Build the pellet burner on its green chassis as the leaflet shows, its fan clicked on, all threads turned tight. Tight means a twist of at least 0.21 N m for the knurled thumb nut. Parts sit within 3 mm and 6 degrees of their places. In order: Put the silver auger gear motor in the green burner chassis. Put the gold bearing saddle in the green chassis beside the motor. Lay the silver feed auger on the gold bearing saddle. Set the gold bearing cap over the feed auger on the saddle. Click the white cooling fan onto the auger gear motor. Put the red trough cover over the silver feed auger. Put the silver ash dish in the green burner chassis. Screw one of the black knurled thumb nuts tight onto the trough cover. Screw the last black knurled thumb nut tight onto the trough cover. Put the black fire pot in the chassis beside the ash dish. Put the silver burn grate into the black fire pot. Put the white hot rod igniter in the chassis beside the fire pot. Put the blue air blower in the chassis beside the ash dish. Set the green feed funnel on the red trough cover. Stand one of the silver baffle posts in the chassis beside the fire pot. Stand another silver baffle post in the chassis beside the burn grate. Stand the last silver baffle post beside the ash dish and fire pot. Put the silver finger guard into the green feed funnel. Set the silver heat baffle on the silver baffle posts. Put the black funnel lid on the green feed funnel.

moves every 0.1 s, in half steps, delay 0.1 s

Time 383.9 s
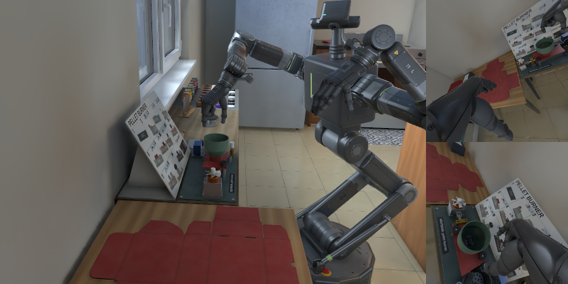C520 R505602594498600500417498444041t515507624i515584625m506544574r490541566l479540559e534540690 L592567518500600500595500530096t515512623i521394624m504394625r487393622l472396602e671571510

R466498642501532498500t500511500i500488500e507490606
R467498640501534498500t500509500i500488500e514492601
R464496640500536500500t500509500i500495500e518498599
R464498640500538500500t500509500i500495500e522504598
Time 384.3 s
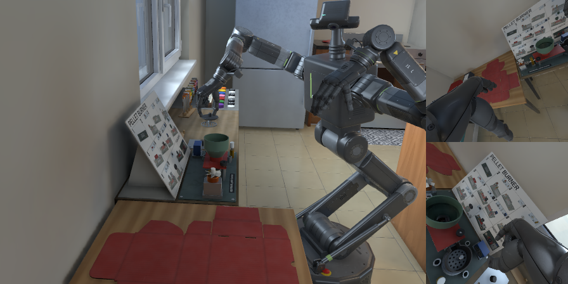C520 R499602619499600500408499460023t515519625i515571625m506544574r490541566l479540559e535539706 L592567518500600500595500530096t515512623i521394624m504394625r487393622l472396602e671571510

R465498643501540498500t501502499i501495499r500500499e527504594
R465500643501540498500t501509498i502485497m500500498r500500498l500500499e531506587
R465498643501542498500t500500499i500499500m501500500r500499500l500499500e534510584
R466498642500542500500t500508499i500495499m500500499r500500499e535514577
